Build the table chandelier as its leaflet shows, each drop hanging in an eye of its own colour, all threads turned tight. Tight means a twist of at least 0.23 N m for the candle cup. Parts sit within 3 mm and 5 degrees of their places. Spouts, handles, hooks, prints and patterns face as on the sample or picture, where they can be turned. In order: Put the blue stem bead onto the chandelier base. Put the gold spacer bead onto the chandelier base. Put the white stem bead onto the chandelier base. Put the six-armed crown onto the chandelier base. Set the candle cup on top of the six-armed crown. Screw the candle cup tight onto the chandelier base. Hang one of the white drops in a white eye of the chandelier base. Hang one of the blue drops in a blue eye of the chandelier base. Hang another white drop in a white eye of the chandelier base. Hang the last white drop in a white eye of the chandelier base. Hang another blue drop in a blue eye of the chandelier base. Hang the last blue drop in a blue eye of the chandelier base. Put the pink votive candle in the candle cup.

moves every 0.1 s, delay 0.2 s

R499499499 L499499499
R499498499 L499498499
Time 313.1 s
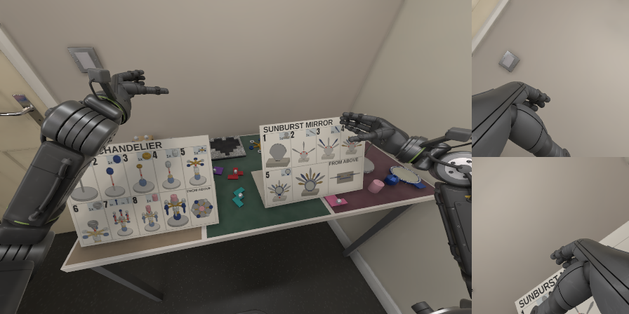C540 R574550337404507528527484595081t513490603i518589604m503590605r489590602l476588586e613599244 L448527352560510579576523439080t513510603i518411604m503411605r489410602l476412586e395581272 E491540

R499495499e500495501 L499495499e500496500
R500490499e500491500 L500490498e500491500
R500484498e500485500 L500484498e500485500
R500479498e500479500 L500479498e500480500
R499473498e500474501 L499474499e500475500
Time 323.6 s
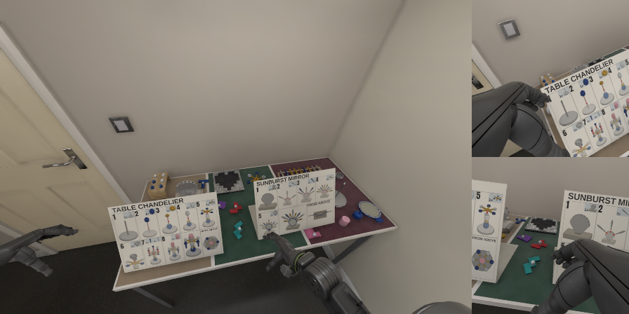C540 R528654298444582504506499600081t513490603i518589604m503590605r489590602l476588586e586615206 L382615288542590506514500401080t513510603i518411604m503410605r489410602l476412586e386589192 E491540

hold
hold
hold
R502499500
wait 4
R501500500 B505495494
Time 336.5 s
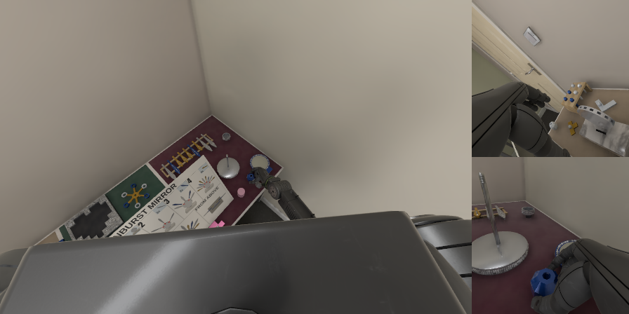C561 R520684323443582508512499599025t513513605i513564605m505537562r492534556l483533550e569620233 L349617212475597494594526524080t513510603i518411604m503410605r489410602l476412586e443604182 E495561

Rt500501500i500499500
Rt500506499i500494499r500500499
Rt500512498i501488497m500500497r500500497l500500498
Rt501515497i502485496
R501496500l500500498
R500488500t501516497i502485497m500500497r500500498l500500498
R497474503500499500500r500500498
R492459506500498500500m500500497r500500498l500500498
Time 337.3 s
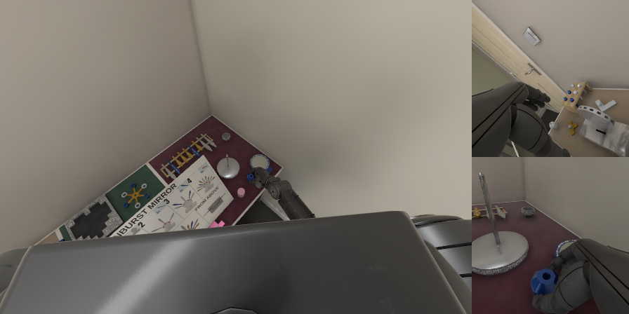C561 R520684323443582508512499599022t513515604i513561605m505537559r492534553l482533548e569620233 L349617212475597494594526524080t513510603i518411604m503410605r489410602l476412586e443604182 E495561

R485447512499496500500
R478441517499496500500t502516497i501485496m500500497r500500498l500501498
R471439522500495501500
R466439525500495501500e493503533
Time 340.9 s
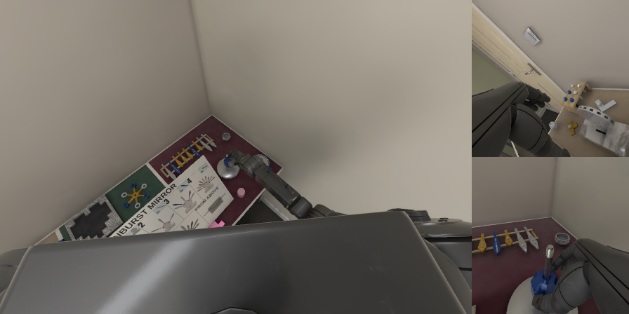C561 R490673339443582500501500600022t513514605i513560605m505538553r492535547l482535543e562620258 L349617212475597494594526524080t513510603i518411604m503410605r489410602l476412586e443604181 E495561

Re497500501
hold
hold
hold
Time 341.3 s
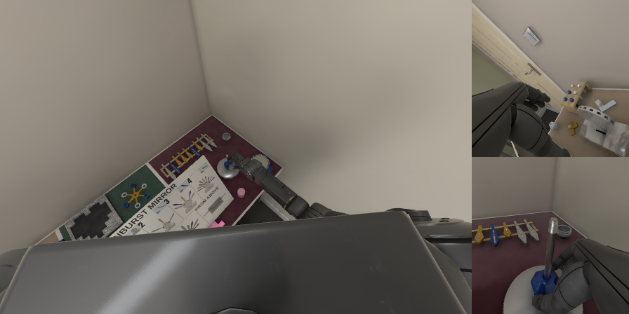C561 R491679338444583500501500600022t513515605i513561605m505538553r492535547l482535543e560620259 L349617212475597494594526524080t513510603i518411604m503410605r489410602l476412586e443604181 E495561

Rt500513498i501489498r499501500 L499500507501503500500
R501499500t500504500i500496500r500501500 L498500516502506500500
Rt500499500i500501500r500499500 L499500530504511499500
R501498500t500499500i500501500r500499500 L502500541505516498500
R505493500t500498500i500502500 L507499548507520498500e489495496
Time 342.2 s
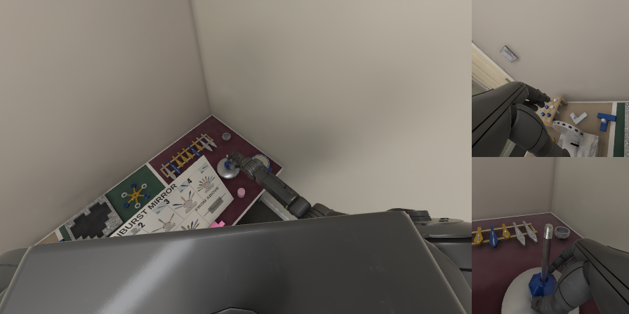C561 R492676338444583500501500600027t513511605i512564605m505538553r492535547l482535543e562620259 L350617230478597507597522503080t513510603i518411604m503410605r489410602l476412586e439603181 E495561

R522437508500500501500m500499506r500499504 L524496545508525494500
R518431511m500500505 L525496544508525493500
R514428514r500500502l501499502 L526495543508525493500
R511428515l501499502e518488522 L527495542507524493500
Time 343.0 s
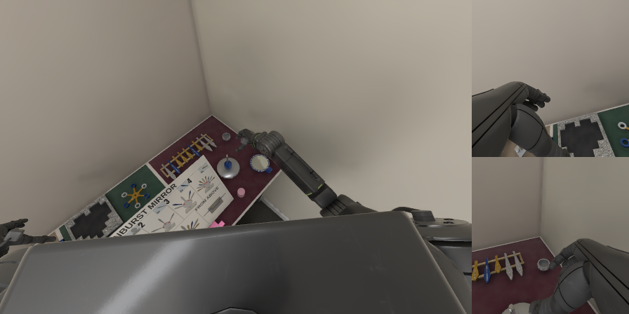C561 R503638345443582501501500600035t513507605i512571605m505536562r492534554l482532548e576615264 L366615258500596528589512456080t513510603i518411604m503410605r489410602l476412586e430597177 E495561

R507435514e502483532 L533493540505525492500
R506446511l500501501e502484528 L534493540505524491500
R505458508e505484524 L536493540504524491500
R503474505e506488516 L538492540504524491500
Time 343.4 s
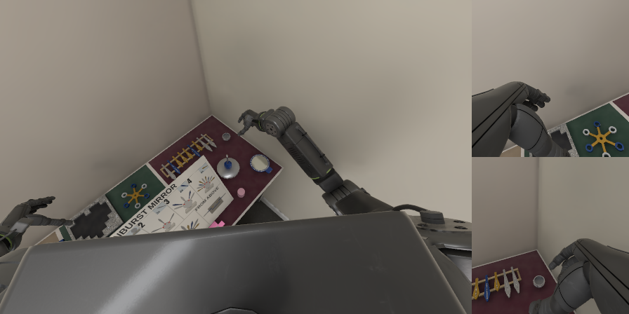C561 R505619349443582501502500600035t513507605i512571605m505536562r492534555l482532549e578610273 L374613269514594531578509438080t513510603i518411604m503410605r489410602l476412586e423596179 E495561

L540491541504525491500e462494519
L542491542503525491500e460493523
L545490543503525490500e459494528
L548490544502524490500
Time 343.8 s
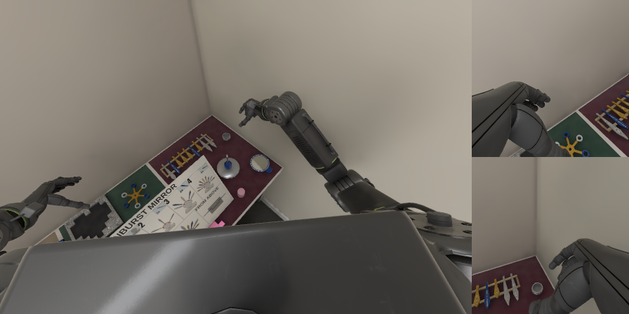C561 R506608352443582501501500600035t513507605i512571605m505536562r492534556l482533550e579605279 L388611283532590528557505418080t513510603i518411604m503410605r489410602l476412586e413595184 E495561

L551489544502524491500
L552488543501522491500
L551488540501520492500
L544489532500516494500
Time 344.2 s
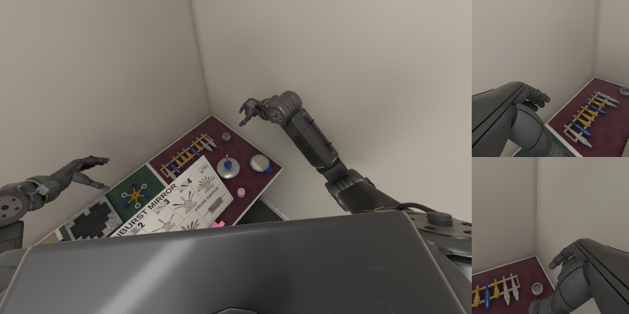C561 R506608352443582501501500600035t513507605i512571605m505536562r492534556l482533550e580605280 L401608295546586521537502407080t513510603i518411604m503410605r489410602l476412586e401594194 E495561

L534492523500511496500
L521494513500507497500
hold
hold
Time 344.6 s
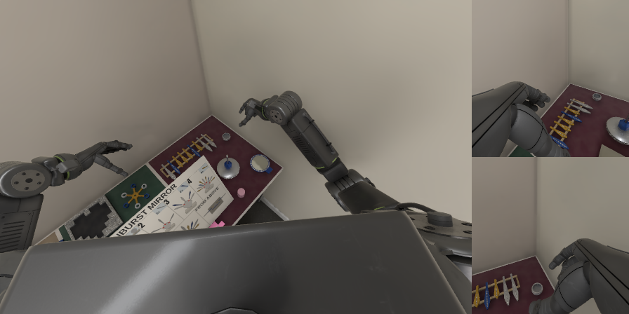C561 R506608351443582501501500600035t513507605i512571605m505536562r492534556l482533550e580605279 L416605306555583510518500402080t513510603i518411604m503410605r489410602l476412586e391593206 E495561

hold
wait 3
L502499499
R502499498 L502499498
hold
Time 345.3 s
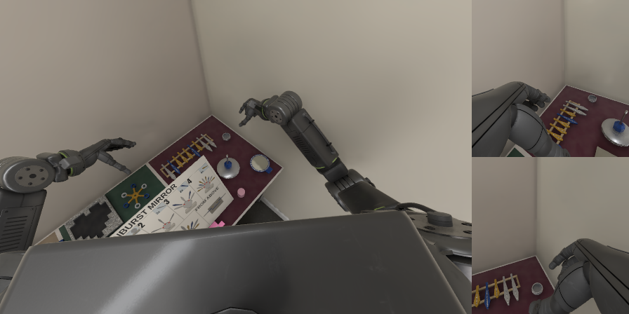C561 R506608352443582501501500600035t513507605i512571605m505536562r492534556l482533550e580605279 L418604307557582509516500401080t513510603i518411604m503410605r489410602l476412586e390592209 E495561

hold
hold
hold
B500501501
B495505506
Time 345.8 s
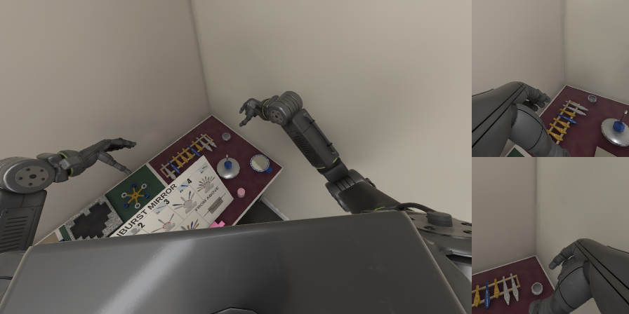C561 R506608351443582501501500600035t513507605i512571605m505536562r492534556l482533550e580605279 L418604307557582509516500401080t513510603i518411604m503410605r489410602l476412586e390592209 E495561

B487513515
B478523527
B470532537
B463539546
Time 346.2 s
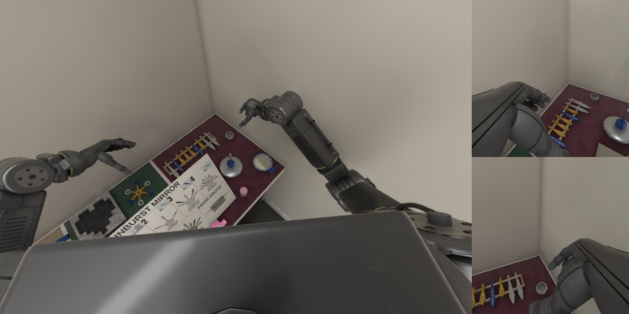C561 R505609350442582500501501600035t513507605i512571605m505536562r492534556l482533550e580605277 L418604306556582509516500401080t513510603i518411604m503410605r489410602l476412586e389592209 E495561

B458543551
B456545554
B455546555
B457544553
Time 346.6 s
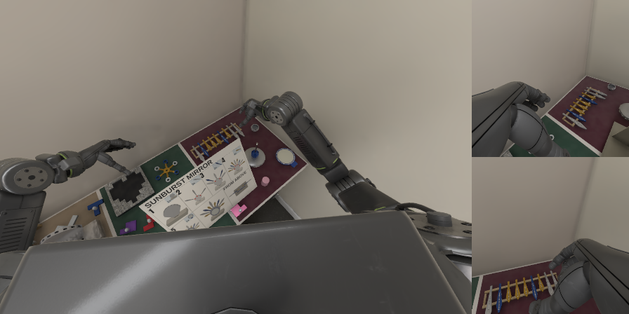C561 R506608351443582501501500600035t513507605i512571605m505536562r492534556l482533550e584605279 L418604307557582509516500401080t513510603i518411604m503410605r489410602l476412586e393593213 E495561

B461540548
B468534540
B475526531
B484517521
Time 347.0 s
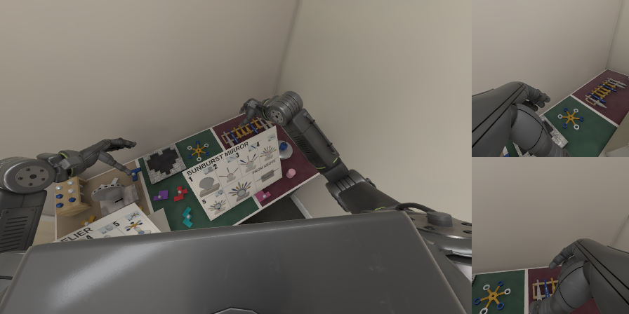C561 R506608352443582501501500600035t513507605i512571605m505536562r492534556l482533550e584605281 L419604307557582509516500401080t513510603i518411604m503410605r489410602l476412586e393593213 E495561

B492508510
B497507507
B495514513
B490527525
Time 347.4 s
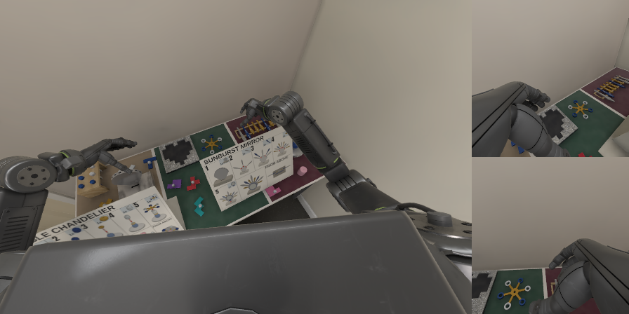C561 R507608352443582501501500600035t513507605i512571605m505536562r492534556l482533550e582605280 L419604308557582509516500401080t513510603i518411604m503410605r489410602l476412586e391593211 E495561

B485538535
B482547543
B479553550
B477557553
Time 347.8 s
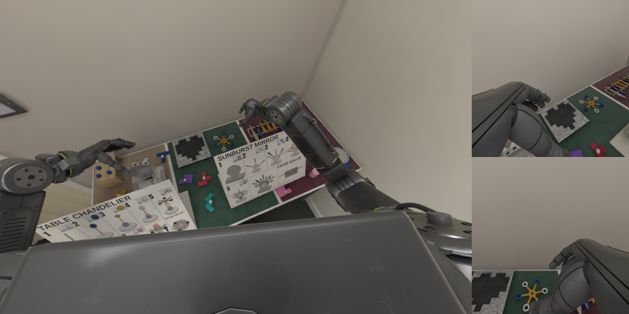C561 R505608350442582500501500600035t513507605i512571605m505536562r492534556l482533550e581605278 L417604306556582509516500401080t513510603i518411604m503410605r489410602l476412586e391592210 E495561

B476558554
B477556553
B479551549
B482545543
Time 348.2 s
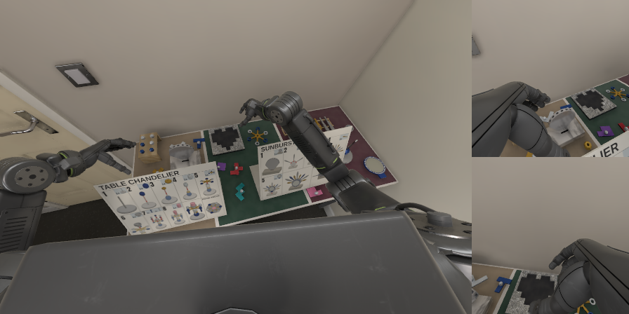C561 R506608351443582501501500600035t513507605i512571605m505536562r492534556l482533550e581605279 L418604307557582509516500401080t513510603i518411604m503410605r489410602l476412586e391592208 E495561

B485537535
B489527526
B494515514
hold
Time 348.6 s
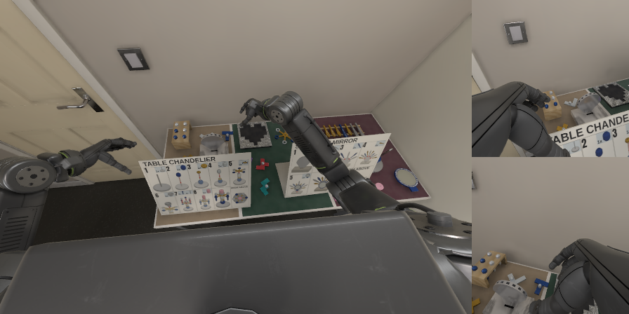C561 R507608352443582501501500600035t513507605i512571605m505536562r492534556l482533550e582605280 L419605307557582509516500401080t513510603i518411604m503410605r489410602l476412586e392593210 E495561

hold
hold
R499499499
L497500497
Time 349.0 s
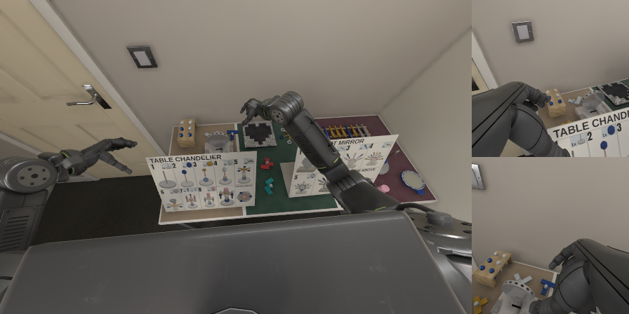C561 R507608352442582501501500600035t513507605i512571605m505536562r492534556l482533550e580605279 L419604307556582509516500401080t513510603i518411604m503410605r489410602l476412586e390592209 E495561

hold
hold
hold
hold
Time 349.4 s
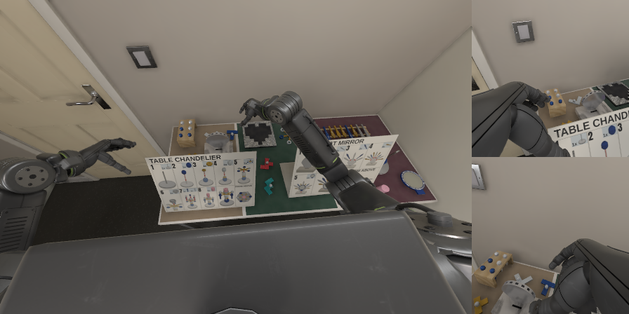C561 R506608351443582501501500600035t513507605i512571605m505536562r492534556l482533550e581605279 L418604307557582509516500401080t513510603i518411604m503410605r489410602l476412586e391593209 E495561

R501505505500499498500t500504500i500496500
R500511511501497494500
R499521521502495490500i500495500
R498531531503493485500t500504500i500496500
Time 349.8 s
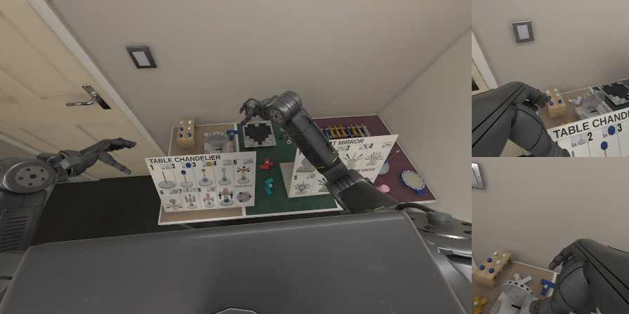C561 R506609352443582500501500600032t513508605i512569605m505536562r492534556l482533550e580605279 L418604307557582509516500401080t513510603i518411604m503410605r489410602l476412586e390592209 E495561

R498543537503491483500
R498551539504489482500t500499500i500499500
R497558536505487483500t500504499i501494499r500500499
R496562531506486485500t500502500i500499500r499500500
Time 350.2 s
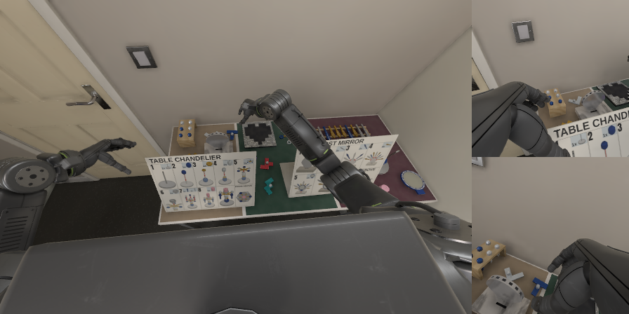C561 R505619361456590498493498600026t513512605i512565605m505536562r492534556l482533550e577603285 L418604307557582509516500401080t513510603i518411604m503410605r489410602l476412586e390592209 E495561

R495566521506486489500t500505500i500496500
R495569511505485494500t500501500i500503500
R495568500504486499500i500502500
R494566490503486503500t500499500r501500500
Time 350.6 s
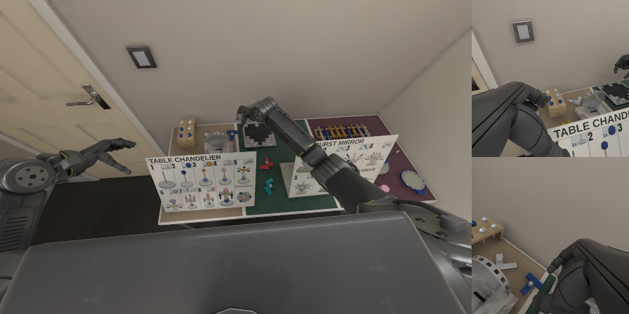C561 R504639371471596497477496597022t513515605i513562605m505536562r491534556l482533550e570601289 L418604307557582509516500401080t513510603i518411604m503410605r489410602l476412586e390592209 E495561

R494560482501487507500
R494555476499488509500
R496548472498490511500
R496541471497492512500
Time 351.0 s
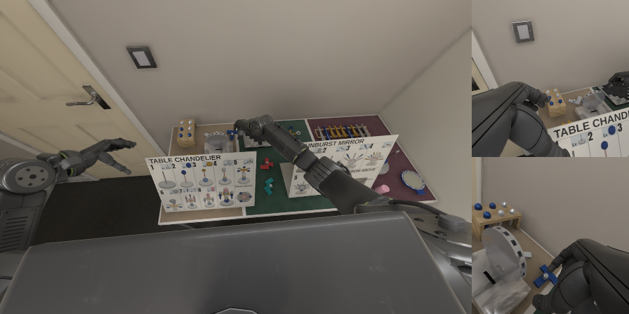C561 R502657369469595495464493593023t513515605i513564605m505536562r492534556l482533550e566603288 L418604307557582509516500401080t513510603i518411604m503410605r489410602l476412586e390592209 E495561

R496536469496493512500
R496532470496494511500
R497527472496495510500
R497521477496496509500
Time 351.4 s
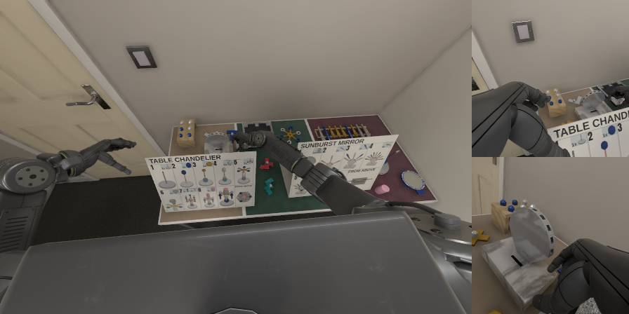C561 R500671360459591488456491589023t513514605i513564605m505536562r492534556l482533550e564606285 L418604307557582509516500401080t513510603i518411604m503410605r489410602l476412586e390592209 E495561

R498513483
hold
hold
hold
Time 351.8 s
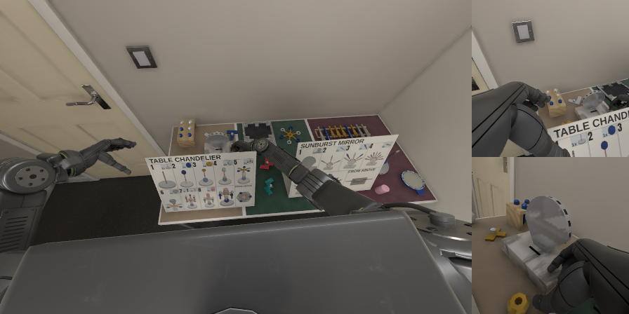C561 R498678352451585482452491587023t513514605i513564605m505536562r492534556l482533550e561609282 L418604307557582509516500401080t513510603i518411604m503410605r489410602l476412586e390592209 E495561

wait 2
R500502496500500501500
R500504493499500502500
R499506491499499503500
R499507490498499503500
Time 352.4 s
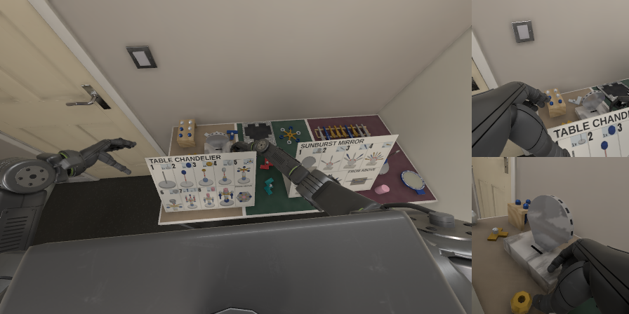C561 R498679352450585482452491587023t513514605i513564605m505536562r492534556l482533550e560610281 L418604307557582509516500401080t513510603i518411604m503410605r489410602l476412586e390592209 E495561

R499507489498499503500
R499508489498499503500
R499508488498499503500
R499508489499500503500
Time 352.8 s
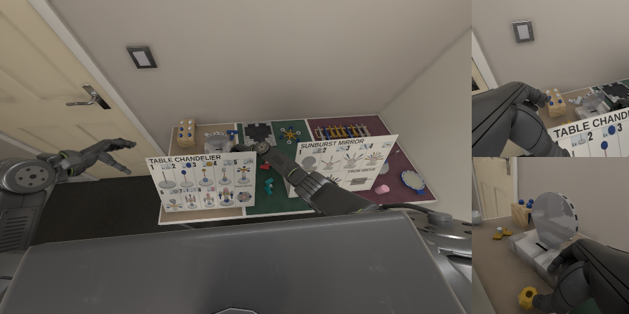C561 R497681349448583480452491587023t513514605i513564605m505536562r492534556l482533550e559611280 L418604307557582509516500401080t513510603i518411604m503410605r489410602l476412586e390592209 E495561

R498508489499500503500
R498508490
R497509493500501500500
R497510496501503498500
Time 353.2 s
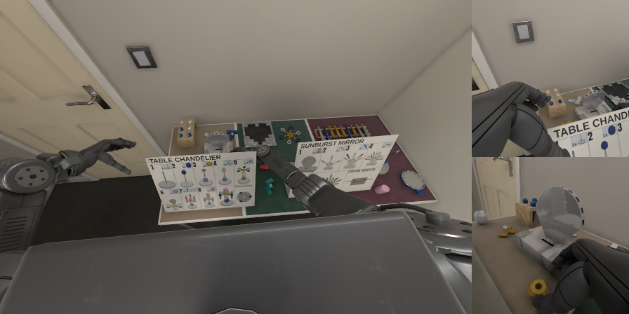C561 R497684346446581478452491587023t513514605i513564605m505536562r492534556l482533550e558612278 L418604307557582509516500401080t513510603i518411604m503410605r489410602l476412586e390592209 E495561

R496510500502503497500
R496509501
R497506501
R498504500501501499500
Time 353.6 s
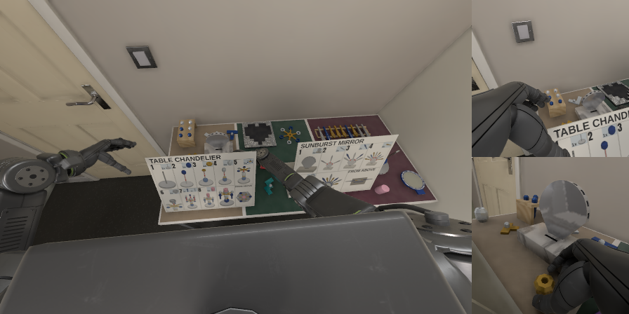C561 R495687344446582480453491588023t513514605i513564605m505536562r492534556l482533550e555612278 L418604307557582509516500401080t513510603i518411604m503410605r489410602l476412586e390592209 E495561

hold
R501500500
hold
hold
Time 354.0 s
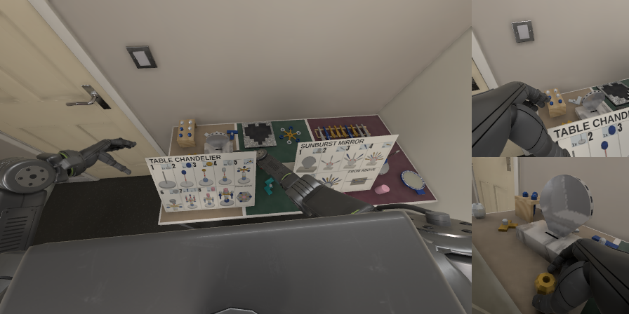C561 R494689345447583481454490588023t513514605i513564605m505536562r492534556l482533550e553612278 L418604307557582509516500401080t513510603i518411604m503410605r489410602l476412586e390592209 E495561

Rt499499500 Lm500501500
Li498500500m500513500r500507501l500501501
Li497500500m500540488r500532497l501517506
Li496500500m501547471r501553476l505544499
Li497500500m502537460r502547460l506553476
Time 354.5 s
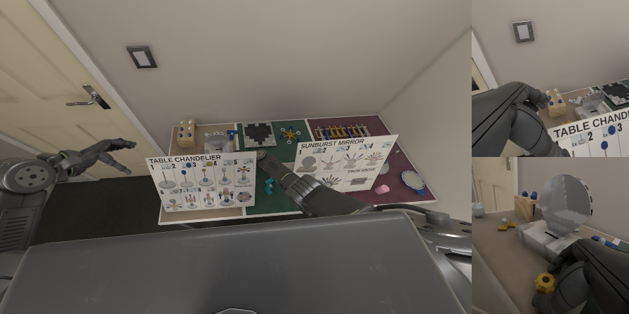C561 R494689345447583482454490588024t513514605i513564605m505536562r492534556l482533550e553612278 L418604307557582509516500401080t513510603i517411604m503418605r489414603l476413586e390592209 E495561

Lm502516468r501525458l504537460
Li499500500r501505475l501513466
Rt498499500 Lr500500493l500499485
Lr501500498l500499496
